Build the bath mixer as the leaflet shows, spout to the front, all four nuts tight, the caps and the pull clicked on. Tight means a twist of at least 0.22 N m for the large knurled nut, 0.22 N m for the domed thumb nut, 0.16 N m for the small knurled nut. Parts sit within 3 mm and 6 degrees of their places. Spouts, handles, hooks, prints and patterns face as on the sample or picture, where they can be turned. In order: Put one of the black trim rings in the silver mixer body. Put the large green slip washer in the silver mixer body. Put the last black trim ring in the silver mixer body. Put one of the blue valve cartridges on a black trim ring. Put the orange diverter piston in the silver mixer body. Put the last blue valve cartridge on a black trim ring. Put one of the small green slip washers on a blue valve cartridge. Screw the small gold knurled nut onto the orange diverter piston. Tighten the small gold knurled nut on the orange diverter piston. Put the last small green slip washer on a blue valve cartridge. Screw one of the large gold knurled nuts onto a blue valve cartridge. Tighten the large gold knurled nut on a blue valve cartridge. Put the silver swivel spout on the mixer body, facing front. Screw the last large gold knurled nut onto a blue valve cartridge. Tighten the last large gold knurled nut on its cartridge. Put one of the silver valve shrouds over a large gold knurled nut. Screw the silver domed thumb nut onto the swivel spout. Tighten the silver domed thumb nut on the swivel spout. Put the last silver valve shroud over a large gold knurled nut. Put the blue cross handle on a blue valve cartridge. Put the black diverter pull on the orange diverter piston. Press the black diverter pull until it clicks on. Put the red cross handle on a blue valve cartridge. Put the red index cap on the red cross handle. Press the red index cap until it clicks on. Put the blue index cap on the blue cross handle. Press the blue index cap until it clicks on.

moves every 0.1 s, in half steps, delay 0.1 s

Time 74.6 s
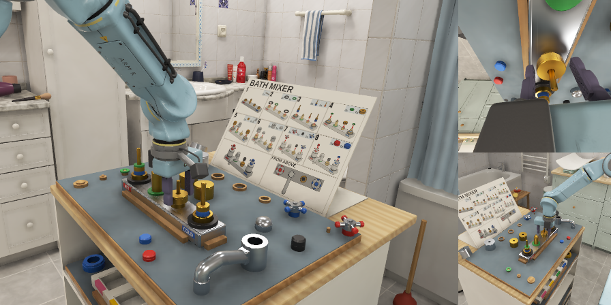C517 R478576411500600501548499588051e444475355

R520500498500400500500
R516500504500416500500e535520479
R509502510500440500460
R506500507500468500460
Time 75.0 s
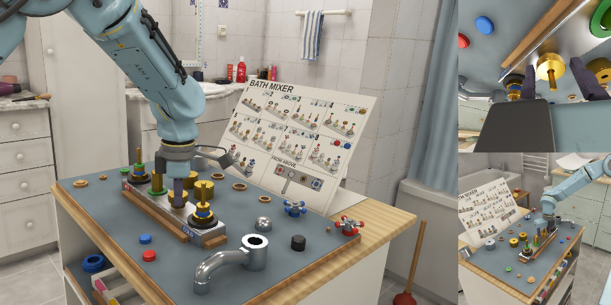C517 R482576411500600501478500598051e451479350

R501500504500490500460
R500500500500500500460
R500500500500500500490
R500500500500500500490
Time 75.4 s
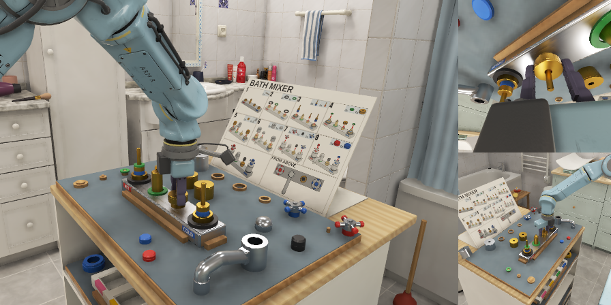C517 R483576412501600500465500593039e453480350

R500500500500500500490
hold
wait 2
R496500499500522500500
R491502498500546500500
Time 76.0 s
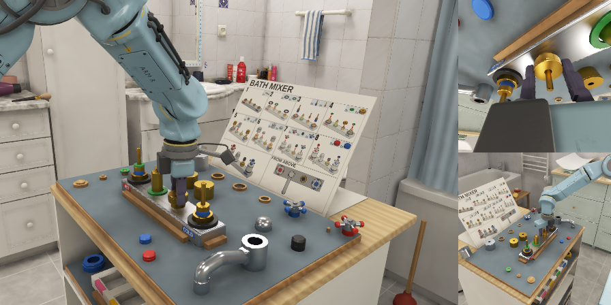C517 R483576412500600501466500594038e453480350

R487502498500570500500
R485502500501588502500
R482502503501600502500
R483502507500602500500
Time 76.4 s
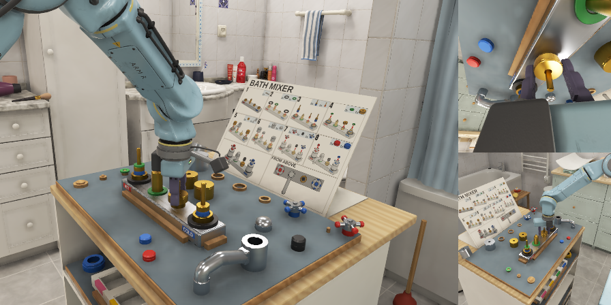C517 R480576412500600500523500597038e448478353

R484502509500606500500
R487502512500608500500
R490502515500610500500
R492502517500610500500
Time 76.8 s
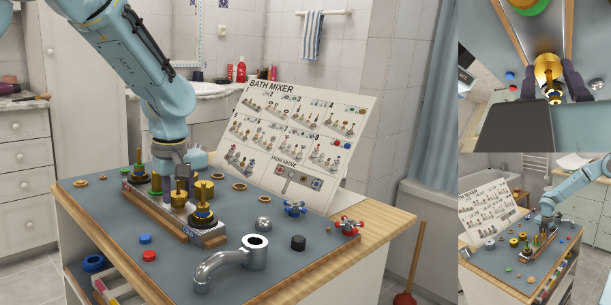C517 R477576414500600500587500550038e442475359

R497502518500608500500
R501502518500608500500
R505502517500610500500
R509502516500610500500
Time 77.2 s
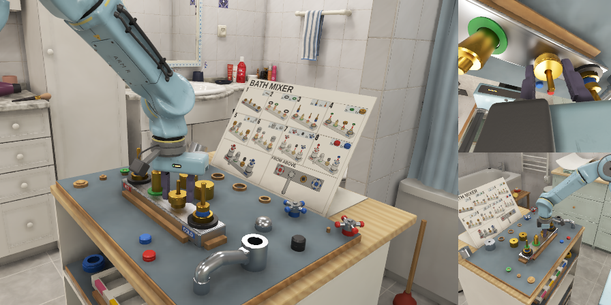C517 R477576418500600500595500470038e437475366

R513502515500610500500
R514502512500610500500
R517502509500608500500
R518502505500610500500
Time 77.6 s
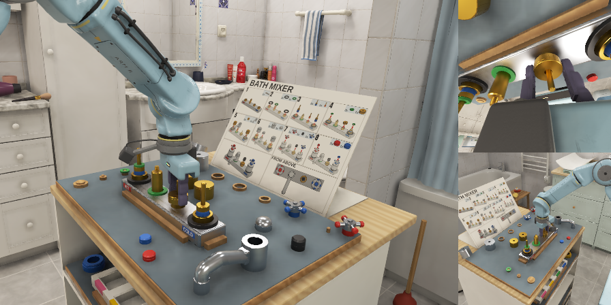C517 R479576421500600500541500409038e433476373

R519502501500610500500
R520502496500610500500
R519502492500610500500
R516502491500610500500
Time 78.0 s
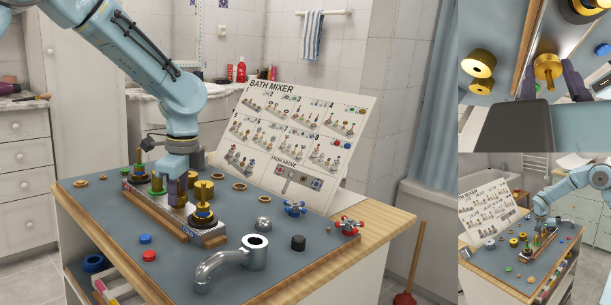C517 R483576421500600500459500409038e430478379

R513502488500608500500
R512502484500610500500
R507502481500612500500
R504502480500608500500
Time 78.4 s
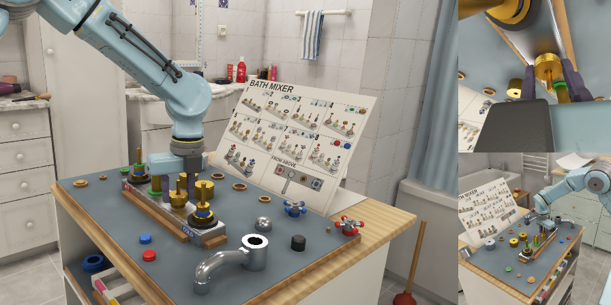C517 R486576418500600500405500469038e426480385

R501502481500608500500e478506517
R496502480500608500500
R493502483500608500500
R489502484500610500500
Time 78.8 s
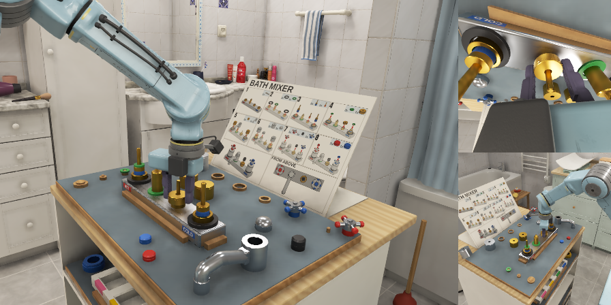C517 R485576413500600500418500558038e419482391

R486502488500606500500
R487502491500598500500
R488502493500582500500
R491500497500558500513e471524536
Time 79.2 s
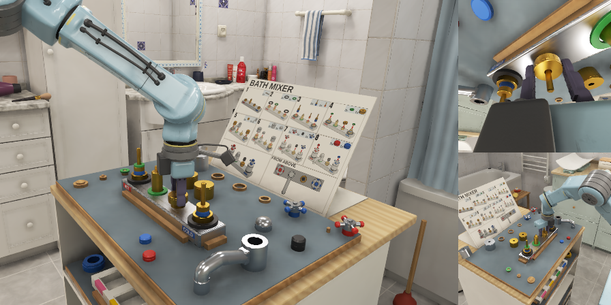C517 R483576411501600500471500596038e413484396

R495500497500534500500e477524534
R498502499500514500500
R500502500
hold
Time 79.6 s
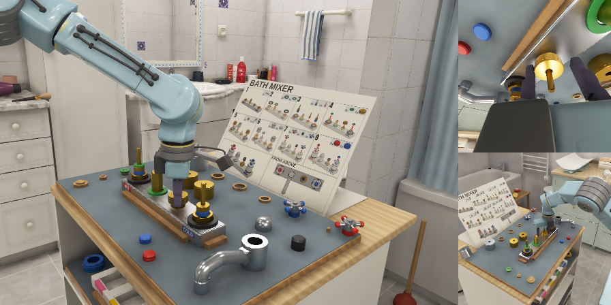C517 R482576411501600500493500600052e409488402

hold
hold
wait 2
R503498497500478500500
R509498495500454500500
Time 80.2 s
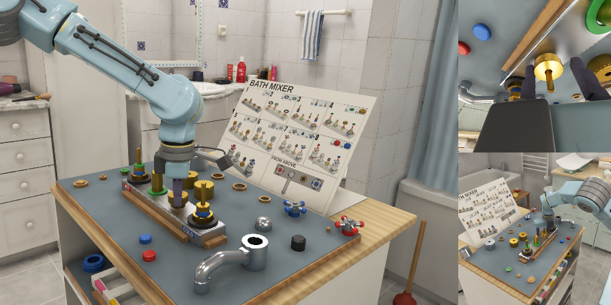C517 R482576411501600500491500600052e409488402

R514500498500430500500
R516500506500412500500
R516500512500398500500
R515500516500394500500
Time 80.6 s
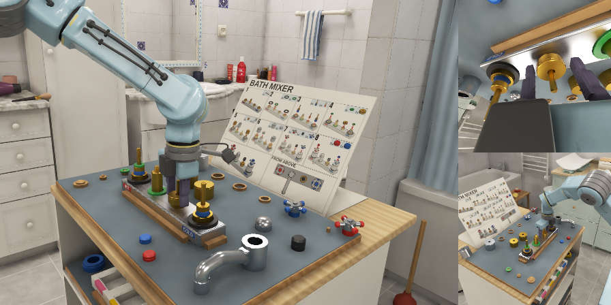C517 R485576412500600500430500572052e416484395

R512500519500390500500
R508498521500390500500
R504500520500390500500
R498500521500392500500
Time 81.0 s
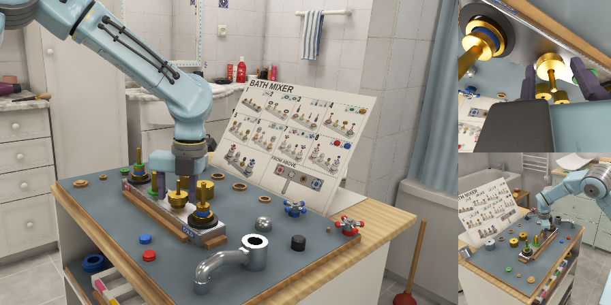C517 R487576416501600500400501507052e422482390

R494500521500390500500
R489500520500388500500
R486500517500390500500
R483500513500392500500
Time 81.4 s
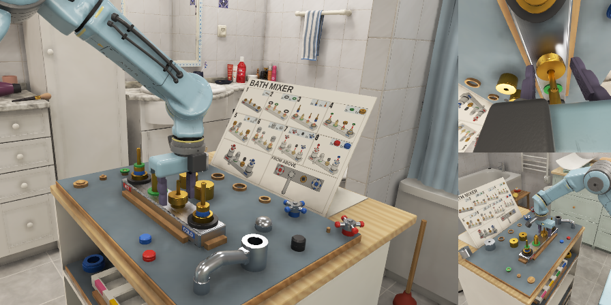C517 R485576420501600500429501430052e426480385

R480500510500392500500
R479500506500390500500
R479500500500392500500
R478500496500390500500
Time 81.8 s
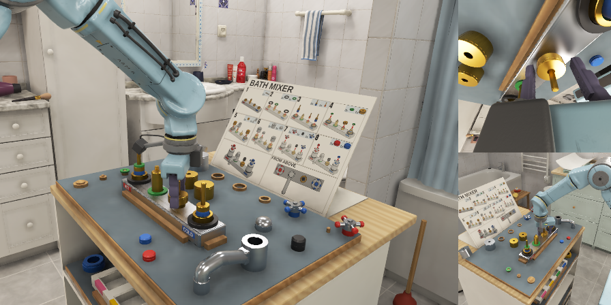C517 R481576422500600501503501400052e430478379

R479500492500390500500
R481500487500388500500
R485500484500390500500
R489500483500390500500
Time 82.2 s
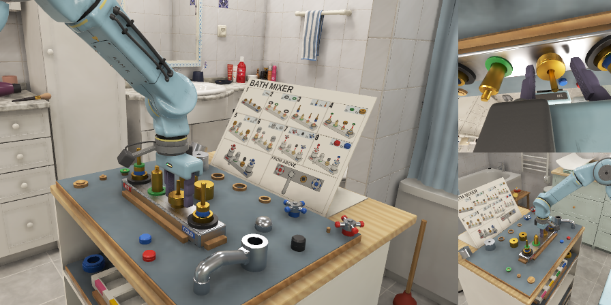C517 R477576420500600500577500436052e433476372

R492500479500392500500
R498500478500390500500
R501500477500390500500
R506500479500390500500
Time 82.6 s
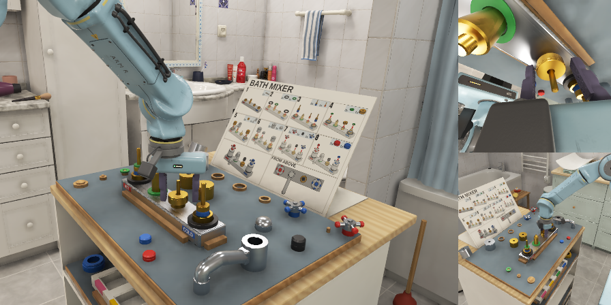C517 R476576416500600500599500514052e436474365

R511500480500390500500
R514500483500390500500
R517500487500394500500
R518500490500394500500
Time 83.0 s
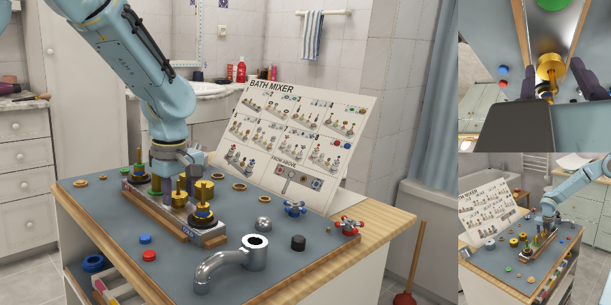C517 R478576412500600500557500582052e442475358

R519502494501398502500
R520500498501404502500
R516500504500422500500
R509500508502442499460
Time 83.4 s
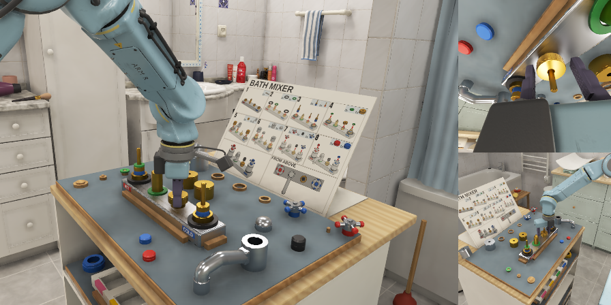C517 R482576411500600500485500599052e449478352

R504500507500468500460
R502500501500490500460
R499500502500500500460
hold
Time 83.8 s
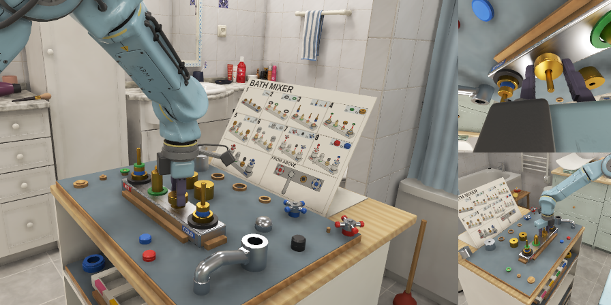C517 R483576412500600500466500594039e451479351

hold
R496502499500522500500
R491502498500546500500
R487502500500570500500
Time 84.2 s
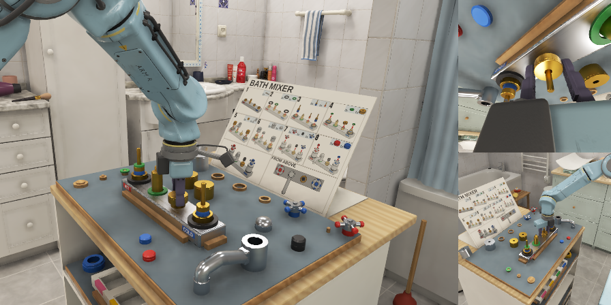C517 R482576412500600500477500597039e451479352

R484502501500590500500
R482502503500600500500
R483502507500606500500
R484502511500606500500
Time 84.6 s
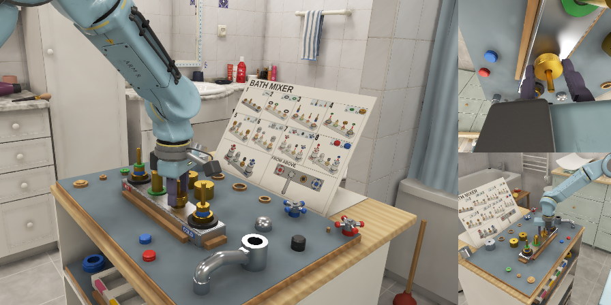C517 R479576412500600500552500586039e443476357

R488502514500610500500
R490502515500610500500
R493502519500610500500
R497502518500608500500
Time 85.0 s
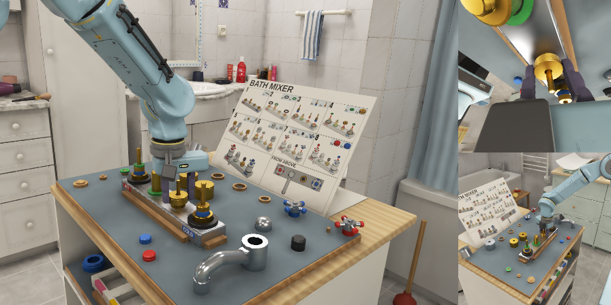C517 R477576415500600500596500529039e439475362

R501502518500610500500
R505502517500610500500
R509502516500610500500
R513502515500612500500
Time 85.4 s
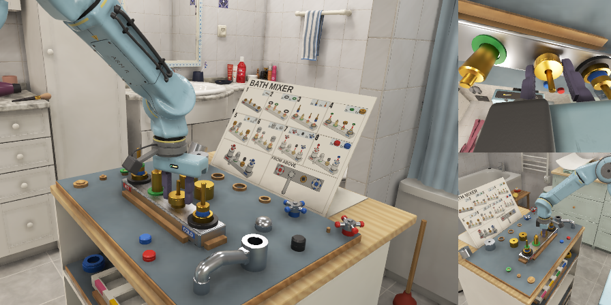C517 R477576419500600500586500449039e434475369

R516502512500612500500
R517502508500610500500
R518502505500608500500
R519502501500608500500
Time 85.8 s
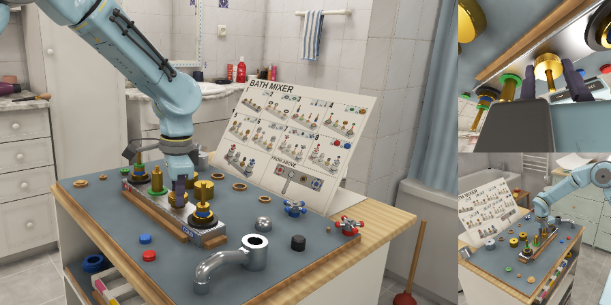C517 R480576421500600500519500402039e431477376

R520502496500610500500
R519502492500610500500
R516502489500610500500
R512502486500608500500
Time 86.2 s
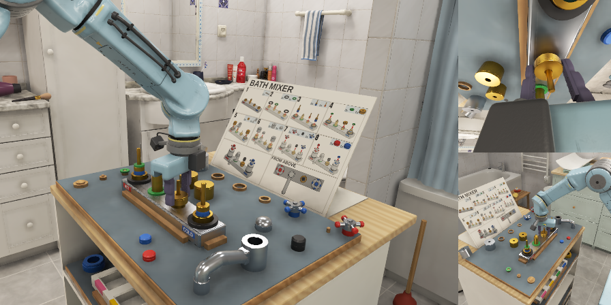C517 R484576420500600500441500420039e427479382

R510502485500610500500
R507502481500608500500
R503502480500612500500
R499502482500610500500
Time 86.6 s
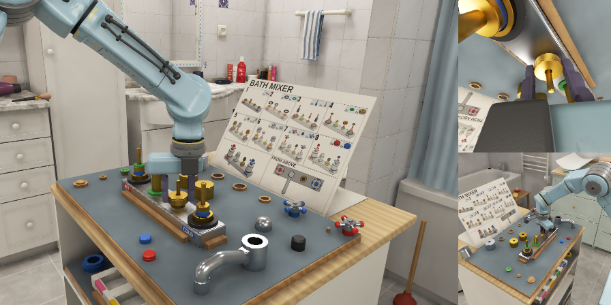C517 R486576416500600500400500502039e422482389

R495502483500608500500
R491502484500610500500
R489502484500610500500
R486502488500608500500
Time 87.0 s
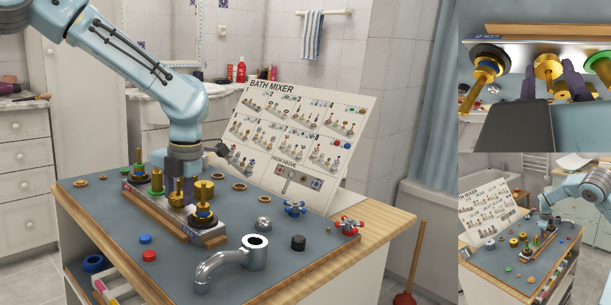C517 R485577413501600500425500567039e417484394

R485502492500602500500
R486500496501582502500
R489500499501562502500
R494500500500536500500e483516520
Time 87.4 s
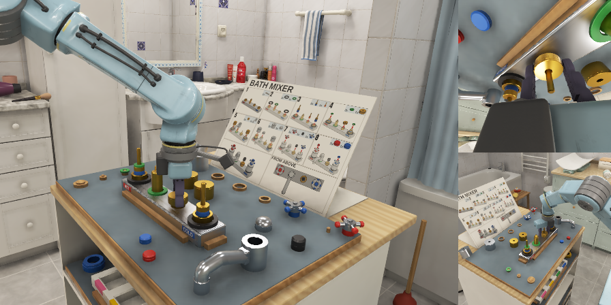C517 R482577411500600500483500599039e410488401

hold
hold
R500502500500506500511
hold
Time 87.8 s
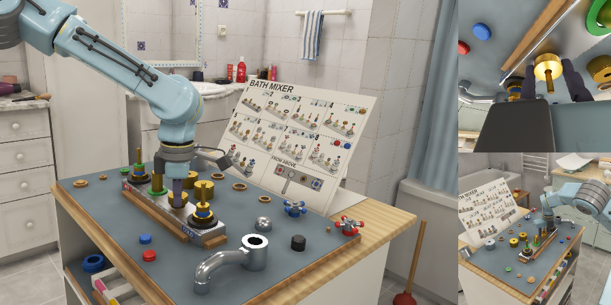C517 R482577411501600500492500600038e408489403

hold
hold
hold
hold
R499486498
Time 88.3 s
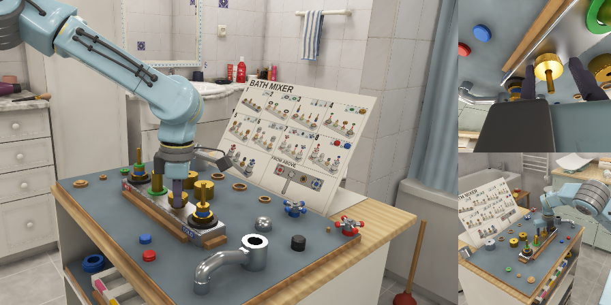C517 R482577411501600500494500600050e408490403

R499468498
R497442503500496500500e479488494
R491424511500488500487e473482487
R483428526500474500500e477474478
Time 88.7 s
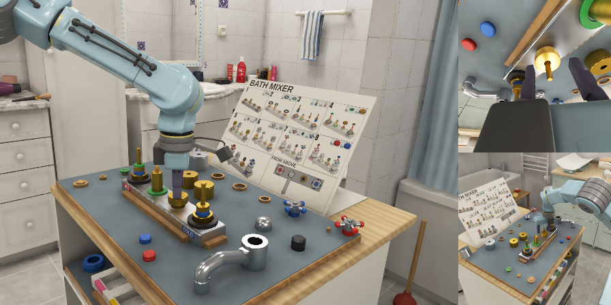C517 R481570411501600500493500600050e406488402

R477444536500462500500
R465464556500446500500
R457478571500434500500
R454490576498428501500
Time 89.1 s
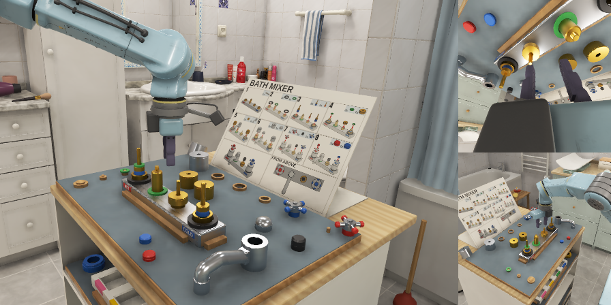C517 R476557420501600500465500594037e400482397

R452500577500426500500
R453504579501424502500
R454502576500424500500
R453502579500424500500
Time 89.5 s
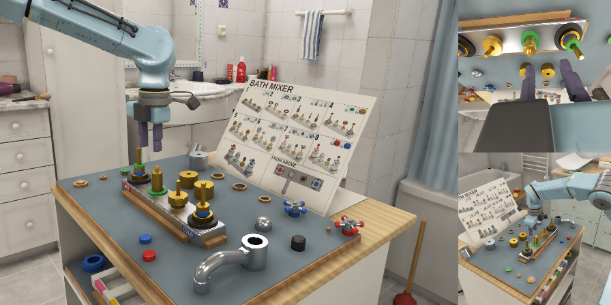C517 R466556437500600500420501560037e398481396

R451502579500424500500
R454504576500426500500
R452504577501426502500
R450506577501426502500
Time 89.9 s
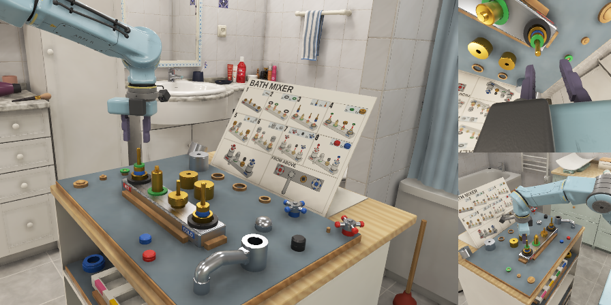C517 R455556454501600500400501507037e398484399

R453510574500426500500
R457524567502434499500
R465538556502446499500
R475552543500460500500
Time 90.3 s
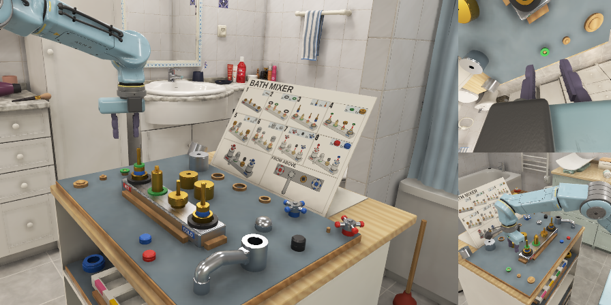C517 R445559470500600500411500454037e399489404

R481564533500470500500
R489562518500482500500
R496550507500492500500
R499536502
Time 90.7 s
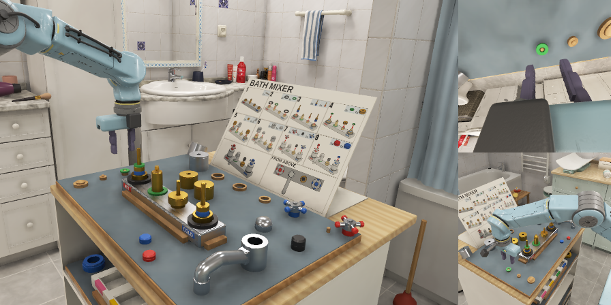C517 R441572477501600500425500434037e400496410

R500522500
hold
R500502500
hold
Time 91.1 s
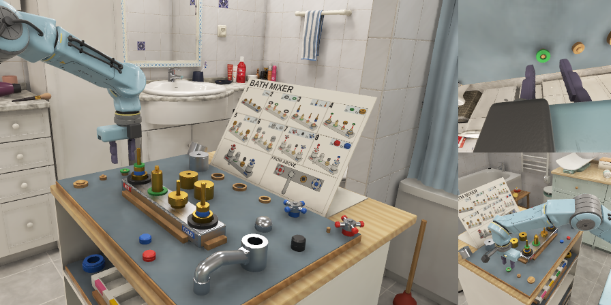C517 R441577478501600500425500433037e400498412

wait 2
R500506500
R500510500
R500516500
R500518500
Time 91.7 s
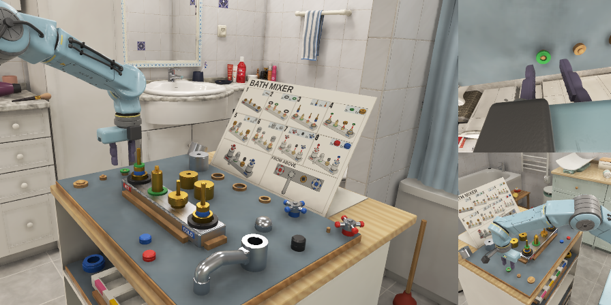C517 R441579478500600500425500433037e400499412

R500522500500498500500
R499524498
R498520499
R498510499500500500463
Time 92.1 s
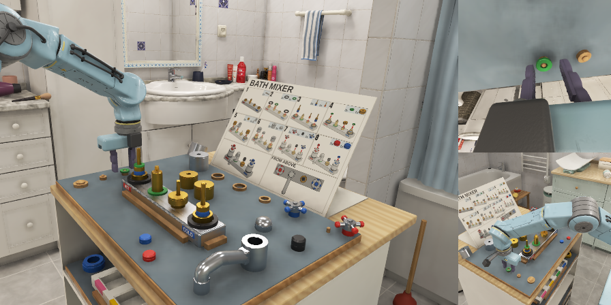C517 R441584477500600500426500433037e400500413

R498504499
hold
hold
hold
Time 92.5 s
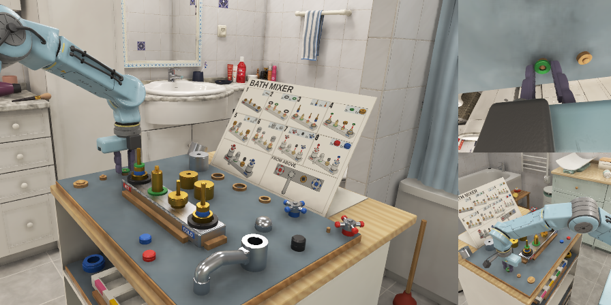C517 R440585477500600500426500433024e400501413

hold
R500486500
R500466500
R503436495
